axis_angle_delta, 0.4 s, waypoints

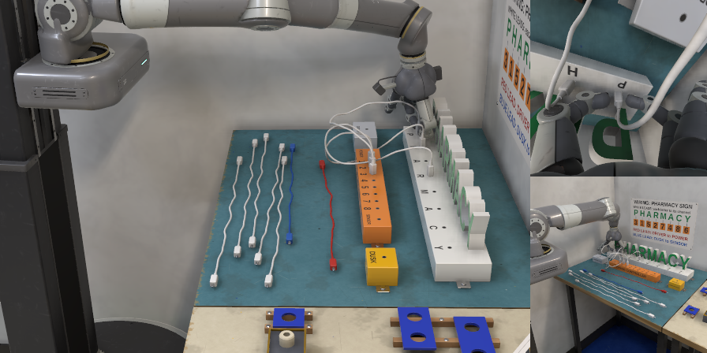R 757 333 851, 12 11 -99, -40 91 6, 23, tips 0 -25 159, 30 123 159, 0 21 160, -30 123 159. Base. Camera 768 -1593 1660, -18 88 -44, 98 18 -3

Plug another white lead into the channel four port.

position: 3.0 -5.8 13.4; rotation: -0.88 -0.45 -0.15 25.1; gripper: 2.1; thumb: 0.0 0.1 -0.1; index: 0.0 0.2 -0.2; middle: 0.0 0.0 0.0; ring: 0.0 0.2 -0.3
base: 0.0 0.0 0.0
